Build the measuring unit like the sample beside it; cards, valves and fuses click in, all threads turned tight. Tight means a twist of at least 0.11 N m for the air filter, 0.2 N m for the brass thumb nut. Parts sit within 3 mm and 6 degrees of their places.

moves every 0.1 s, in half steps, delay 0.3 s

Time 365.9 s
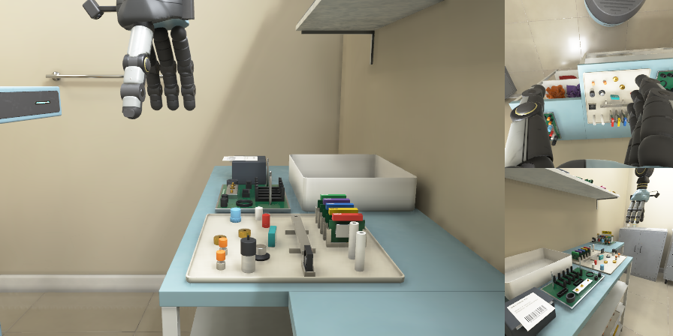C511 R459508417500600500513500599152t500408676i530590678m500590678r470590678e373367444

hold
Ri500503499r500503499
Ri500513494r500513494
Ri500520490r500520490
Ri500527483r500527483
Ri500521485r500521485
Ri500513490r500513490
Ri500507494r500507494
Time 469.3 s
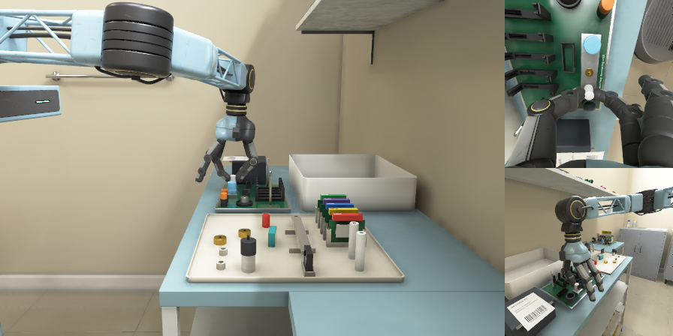C511 R485567549495600502400495501010t500482674i530595676m500516677r470595676e448484441

R500498500502498500500t500522490m500466482
R500500500502496500500t500508497m500487495
R500500500500496500500t500499500m500500501
Rm500501500
hold
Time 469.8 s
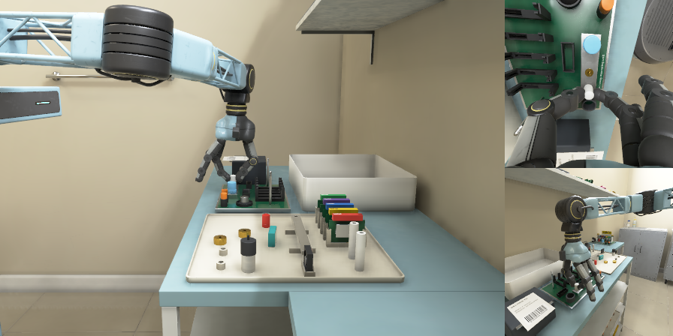C511 R485567549495600502400495501011t500482674i530595676m500516677r470595676e448485441

Rt500500499m500500499
R500500500500502500500t500497500i500502499m500502500r500502499
R500496500498504500500t500494500i500511494m500505500r500511495
R500492500t500493501i500517491m500507500r500516491
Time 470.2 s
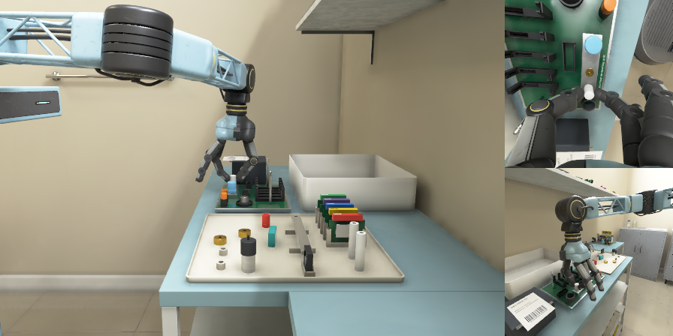C511 R485567549495600502400495499015t500480675i530595676m500519678r470595676e448485441

R498486500500502500500t500496501i500519488m500504500r500516490
R500476498i500515489r500515490
R501466496i500511491r500511493
R504460489i500508493r500508494
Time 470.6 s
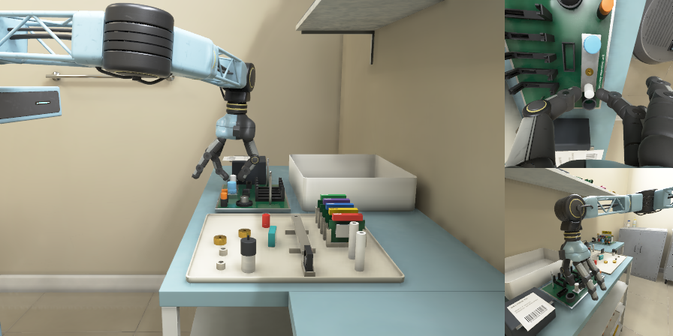C511 R485566549495600501400495501027t500474675i530611668m500524678r470609668e448484441

R506462474i500505496r500506495
R513468450e485484462
R520476428i500502499e475488446
R526482410e469494437
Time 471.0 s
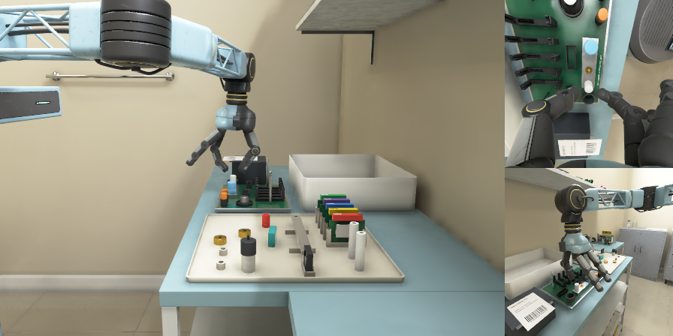C511 R486558547495600501400495502028t500473676i530623658m500524678r470622659e447479439

R529490401498500500500e467496436
R528498399e462498435
R530500399e461494437
R530502397e462494443
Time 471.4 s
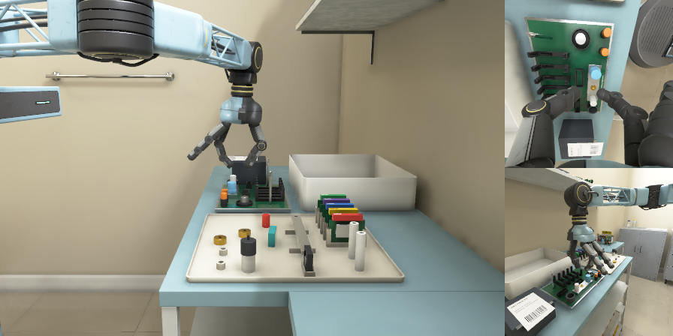C511 R490554531495600502400495502028t500473676i530625657m500524678r470624657e443477429

R530506397498500498500e463502447
R530512399
R528516399
R527518403
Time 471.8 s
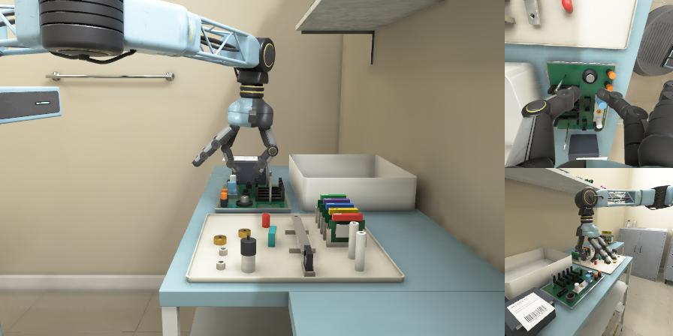C511 R497554506495600501400495501028t500473676i530625657m500524678r470624657e433477413

R525518412e472508467
R522522425
R517526439
R512528456
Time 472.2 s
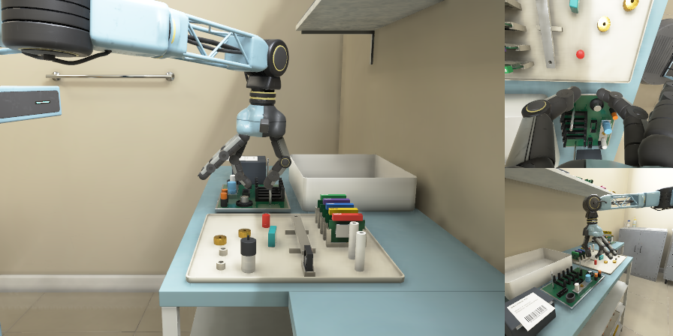C511 R502558488495600501400495501028t500473676i530625657m500524678r470624657e427477406

R508530472
R503520487
hold
hold
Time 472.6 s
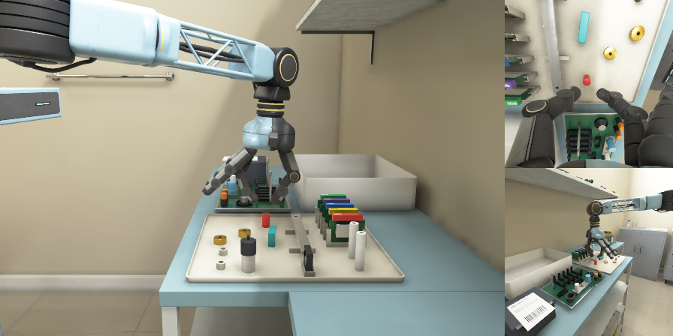C511 R506563476495600500400495501028t500473676i530625657m500524678r470624657e422480401

hold
hold
hold
hold
R502520502e500518502
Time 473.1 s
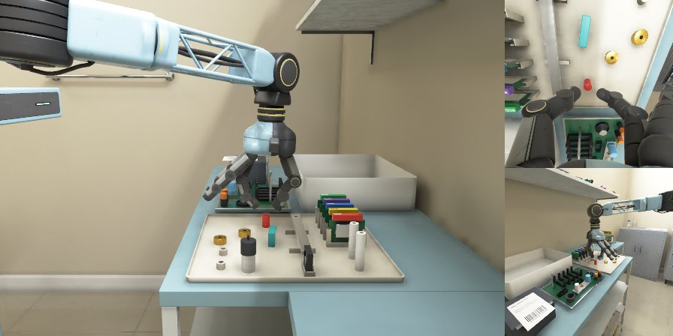C511 R506565474495600500400495501028t500473676i530625657m500524678r470624657e422481400

R502540502498498500500e503526505
R500542500e503524505
R500526500
R498510500
hold
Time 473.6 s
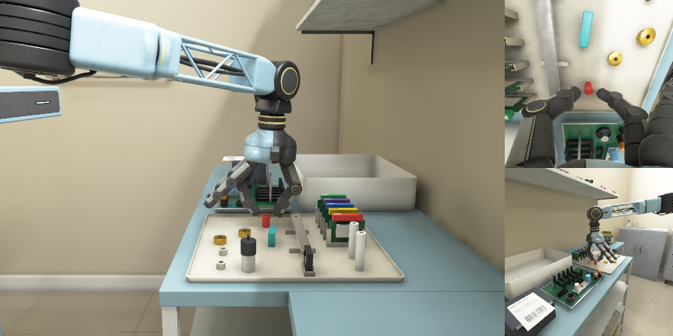C511 R506571475495600499400495501028t500473676i530625657m500524678r470624657e423485401

R500500500
hold
Rt500501500m500499500
Rt500504500m500496500
hold
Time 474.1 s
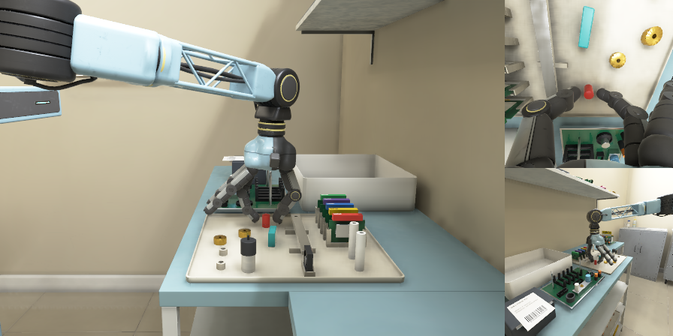C511 R506573474495600499400495501028t500473676i530625657m500524678r470624657e423486402

Rt500504500m500496500
Rt500504500m500496500
Rt500504500m500496500
Rt500504500m500496500
Rt500499500m500501500
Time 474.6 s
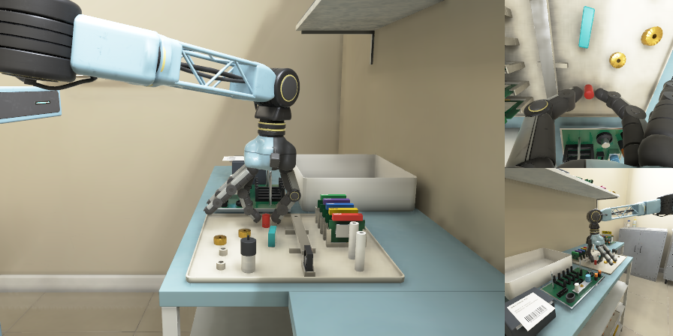C511 R506573475495600499400495501020t500477675i530625657m500521678r470624657e423486402

Rt500504498i500499501m500493497r500498502
Rt500509496i500495505m500485494r500493506
R500498502t500513495i500492507m500480492
R499482504i500492507m500482493r500492506
R496464511i500492506r500492506
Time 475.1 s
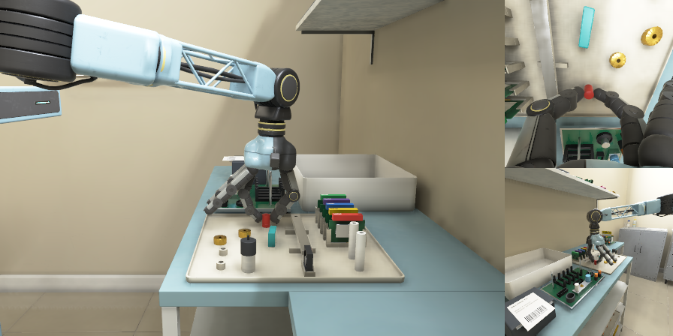C511 R506573475495600499400495501014t500480675i530624657m500517677r470624658e423486402

R488454529i500492506r500492506
R483456549i500493505r500492505
R477458571i500493505r500492505e519482520
R473462586i500496503r500492505e528486531
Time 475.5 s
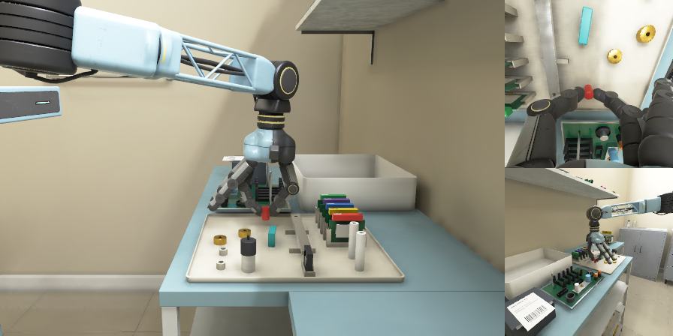C511 R505567478495600499400495501012t500481675i530613667m500516677r470612667e423482402

R471468595i500498501r500492504e533486538
R469474595e534488541
R467478598e537494547
R468484600i500504497r500495502e540494550
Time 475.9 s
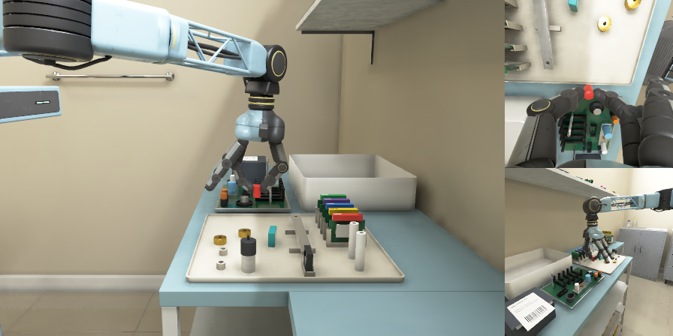C511 R500559495495600499400495501012t500481675i530607671m500516677r470602673e429478408

R468492602e540498559
R468496600e538500559
R468504594e536506557
R473512586e531508554
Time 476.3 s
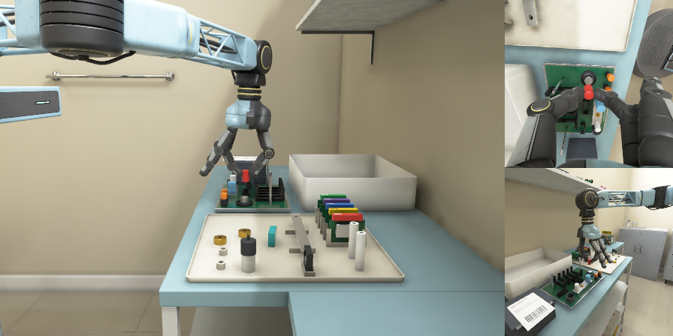C511 R494555514495600499400495501012t500481675i530602674m500516677r470597675e435477416

R476522573500500502500
R480528558
R488534538e512526526
R494534520
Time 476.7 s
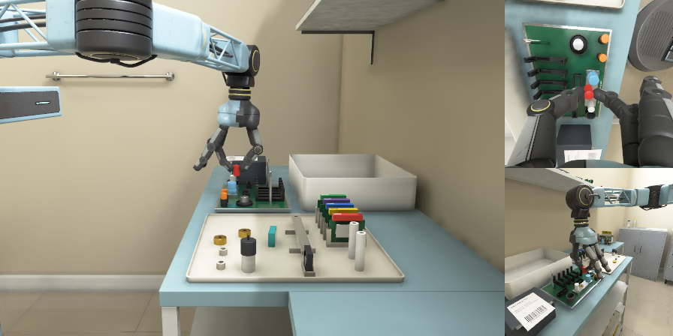C511 R487557534495600499400495501012t500481675i530602674m500516677r470595676e442477428

R497522507
hold
hold
hold
